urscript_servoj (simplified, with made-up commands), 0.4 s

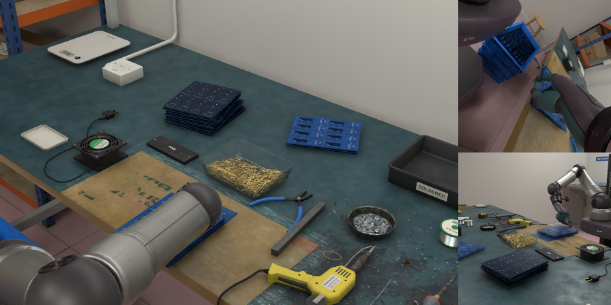R joints 103 58 93 129 -23 53 -95, 333 -46 16, 26 2 -97, -7 100 0, 0, tips 33 78 94, 29 110 121, 5 40 64, -10 37 59, -22 38 54. Torso joints 474. Base. Camera -263 -746 821, 63 57 -53, 67 -74 -1
servoj([1.7989, 1.0105, 1.6181, 2.2492, -0.4023, 0.9266, -1.6666])
rq_move(255)
set_thumb([0.033, 0.078, 0.094])
set_index([0.029, 0.110, 0.121])
set_middle([0.005, 0.040, 0.064])
set_ring([-0.010, 0.037, 0.059])
set_little([-0.022, 0.038, 0.054])
set_torso([0.474])
set_base([0.000, 0.000, 0.0000])

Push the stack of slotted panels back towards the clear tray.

servoj([1.7501, 1.0068, 1.6003, 2.2203, -0.4031, 0.9169, -1.6549])
set_thumb([0.033, 0.079, 0.095])
set_middle([0.005, 0.041, 0.064])
set_base([0.000, 0.000, -0.0002])
